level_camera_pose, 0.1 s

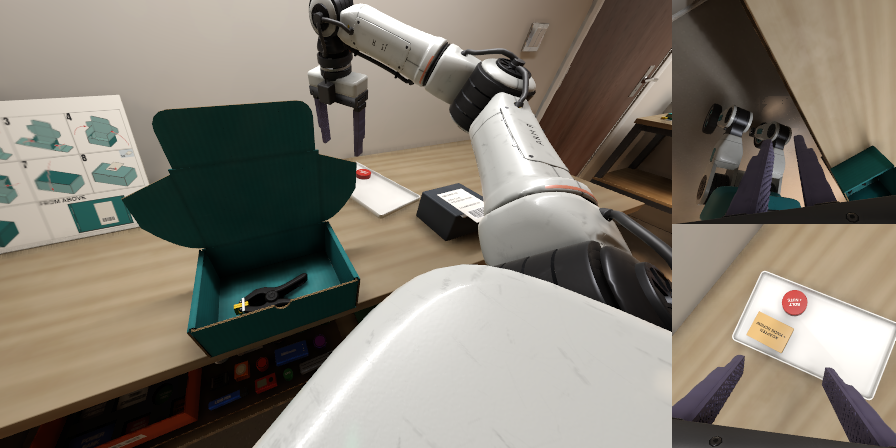R 15 207 596, 9 96 26, 77 10 -63, 97. L -483 206 -31, 41 89 21, -4 -21 98, 26. Base. Head -50 39. Camera 357, 0 63 78, 100 0 0
R504552399509596526577510437097 L379552242541589521496479598026 B500500500 E500500

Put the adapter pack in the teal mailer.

R502561408523595522561504421097 L379552242542588521496479598026
